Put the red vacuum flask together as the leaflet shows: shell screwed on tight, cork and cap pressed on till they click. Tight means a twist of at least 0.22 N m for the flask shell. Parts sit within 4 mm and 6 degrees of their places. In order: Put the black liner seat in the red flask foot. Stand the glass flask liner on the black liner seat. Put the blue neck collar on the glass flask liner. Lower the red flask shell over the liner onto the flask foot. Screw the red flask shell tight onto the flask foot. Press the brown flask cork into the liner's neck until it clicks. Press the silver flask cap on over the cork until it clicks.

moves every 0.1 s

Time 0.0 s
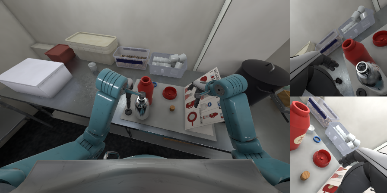C553 R561611334500600500499500600096t515488623i521606624m504606625e587604256 L476601327500600500501500400096t515512623i521394624m504394625e441606268 E500553

hold
E509494
E530479
E551465
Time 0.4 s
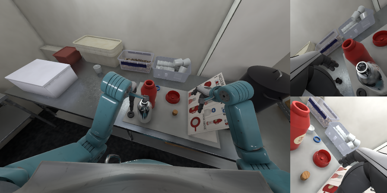C550 R568612328500600500506500600096t515488623i521606624m504606625e589604249 L482602328500600500493500400096t515512623i521394624m504394625e444607271 E504550

E557460
E543471
hold
hold
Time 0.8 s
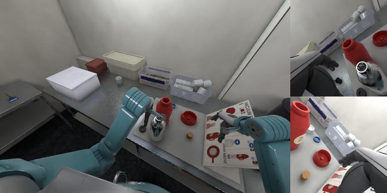C543 R584614313500600500524500597096t515488623i521606624m504606625e590607230 L500604327500600500476500403096t515512623i521394624m504394625e452609278 E514543

hold
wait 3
B500501499
B500507490
B500520474
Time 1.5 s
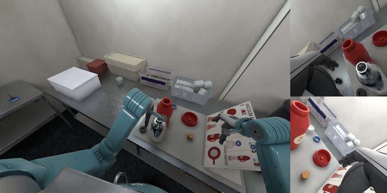C543 R584614312500600500525500597096t515488623i521606624m504606625e590607230 L500604327500600500475500403096t515512623i521394624m504394625e451609279 E514543

B501533457
B502541448
B502540448
B501532458
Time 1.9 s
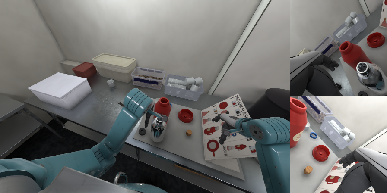C543 R585614312500600500525500597096t515488623i521606624m504606625e591607230 L500604327500600500475500403096t515512623i521394624m504394625e453609279 E514543

B501519475
B501505491
B501499494
B500499486
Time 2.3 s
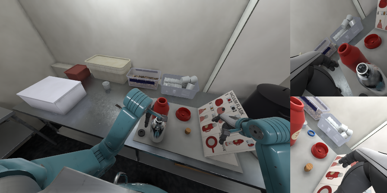C543 R585614312500600500525500597096t515488623i521606624m504606625e590607230 L500604327500600500475500403096t515512623i521394624m504394625e452609278 E514543

B500502476
B501504467
B502504459
B502505451
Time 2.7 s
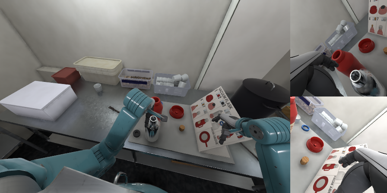C543 R585614312500600500525500597096t515488623i521606624m504606625e591607230 L500604327500600500475500403096t515512623i521394624m504394625e453609279 E514543

B502506445
B503506439
B503506434
B503506430
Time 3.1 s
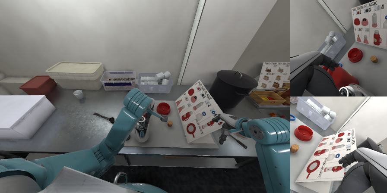C543 R585614312500600500525500597096t515488623i521606624m504606625e590607228 L500604327500600500475500403096t515512623i521394624m504394625e454609280 E514543

B503507426
B503507423
B503507422
B503508421
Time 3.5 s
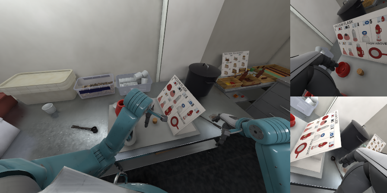C543 R585614312500600500525500597096t515488623i521606624m504606625e590607227 L500604327500600500475500403096t515512623i521394624m504394625e454609280 E514543

B503508421
B503507423
B504507425
B503507428
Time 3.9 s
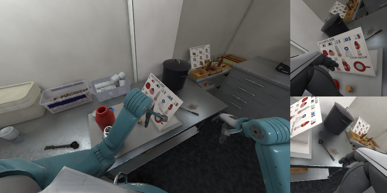C543 R585614312500600500525500597096t515488623i521606624m504606625e590607227 L500604327500600500475500403096t515512623i521394624m504394625e454609280 E514543

B503506432
B503506437
B502505443
B502505450
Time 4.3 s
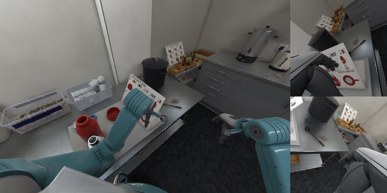C543 R585614312500600500525500597096t515488623i521606624m504606625e590607230 L500604327500600500475500403096t515512623i521394624m504394625e452609279 E514543

B502504456
B501503464
B501503472
B501502480
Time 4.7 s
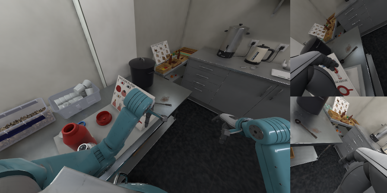C543 R585614312500600500525500597096t515488623i521606624m504606625e590607230 L500604327500600500475500403096t515512623i521394624m504394625e452609279 E514543

B500501489
hold
hold
hold
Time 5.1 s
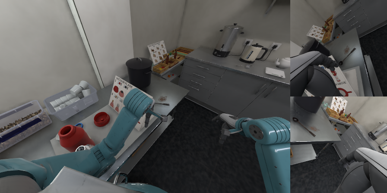C543 R585614312500600500525500597096t515488623i521606624m504606625e590607230 L500604327500600500475500403096t515512623i521394624m504394625e452609279 E514543

hold
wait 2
Li499500500m500504500
Li498500500m500524497
Li496500500m501551480
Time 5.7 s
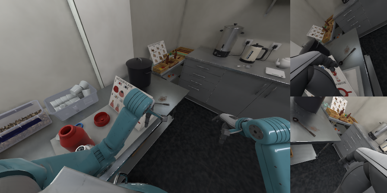C543 R585614312500600500525500597096t515488623i521606624m504606625e590607230 L500604327500600500475500403096t515512623i521394624m504396625e452609279 E514543

Li495500500m502556456
Lm502536456
Lm501514472
Lm501503490
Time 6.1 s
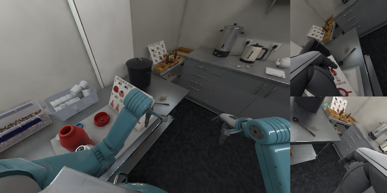C543 R585614312500600500525500597096t515488623i521606624m504606625e590607230 L500604327500600500475500403071t515512623i516396624m506455580e452609279 E514543

Lm500501494
Lt500499501i500503501
L495496501503506499500t500493501i500506501m500500497
L487490502506514498500t500488502e470500510
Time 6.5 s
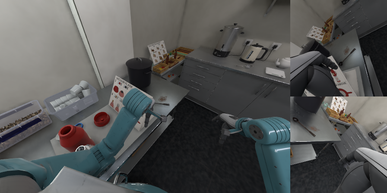C543 R585614312500600500525500597096t515488623i521606624m504606625e590607230 L499603327501600502472502404068t515511623i516400625m506456574e451609279 E514543

L472483504506523497500t500488501e447494521
L457477506504529497500t500496501e439490522
L447474503503531498500e430484517
L442475499503529498500t500502498e415474510
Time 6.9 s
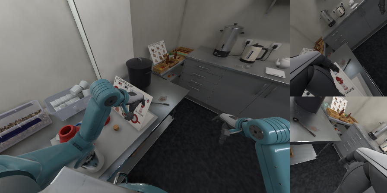C543 R585614312500600500525500597096t515488623i521606624m504606625e590607230 L483595329506600508438510422055t515502625i516406627m506457574e426605286 E514543

L439479493502526498500t500499499e412470494
L437485488501522498500t500497500i500492498
L438493483500517499500t500493501i500501500
L440500478500512499500t500499500i500493498e466497455
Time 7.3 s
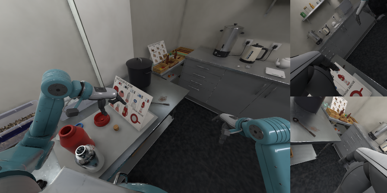C543 R585614312500600500525500597096t515488623i521606624m504606625e591607230 L457588324511599508416514447054t515499625i516404627m506457574e395596278 E514543

L442506474500508500500i500499499e470498445
L443511471499505500500t500502499e478500441
L444515469499502501500e485500437
L446519467499499501500e493500434
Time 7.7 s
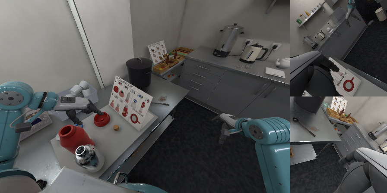C543 R585614312500600500525500597096t515488623i521606624m504606625e590607230 L436591314513599507412515454053t515499624i516406627m506457574e386597253 E514543

L449523466499496502500e501498433
L451526465498494502500t500496501e506493432
L453529464498491502500t500477500i500514502m500500498e514493435
L455532463498489502500t499500500i499495498m500500501e525498442
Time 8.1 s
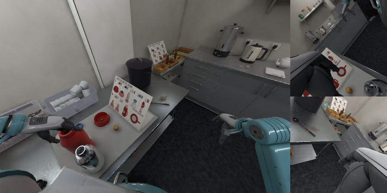C543 R585614312500600500525500597096t515488623i521606624m504606625e590607230 L413602297511599507416513447046t516494625i516410628m506457574e389595225 E514543

L459536464498486503500i500493498m500500501
L463540464498483503500m500500501
L469546465498479502500i500493498
L476551468497476502500i500495498
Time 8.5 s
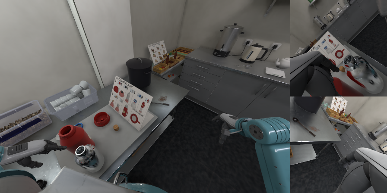C543 R585614312500600500525500597096t515488623i521606624m504606625e590607230 L397619282507599508431511428051t515498624i516407627m506457574e406596205 E514543

L487555473497472502500e555503473
L497559479497469502500t501487501i500504501m500500499e551493471
L506561484497468502500t502468498i501524501m500500497e544486473
L512561489497469502500t504452491i503543496e537487480
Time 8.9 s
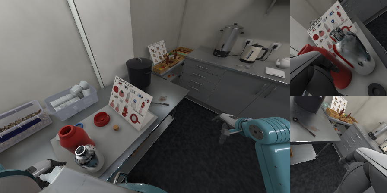C543 R585614312500600500525500597096t515488623i521606624m504606625e590607230 L394644273502600505469506405036t515487625i516415629m506456573e427594194 E514543

L517558495497475501500t500512499i500487497m500500501e525493490
L518553499498483501500i499474497e512498497
L514539501498493501500t498506503i498496498e497499500
L508524501498501500500t499492499i498508497e485498500
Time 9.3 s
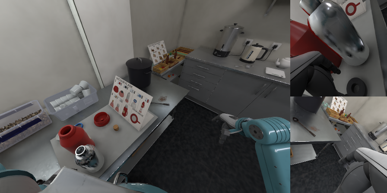C543 R585614312500600500525500597096t515488623i521606624m504606625e590607230 L400666271500600502495502400039t515490625i516416629m506457574e433592191 E514543

L502512501498503500500t500492500i499505498e486499500
L500504500t500508499i500490498e493500500
Lt500516500i500485499
Lt500518500i500485499
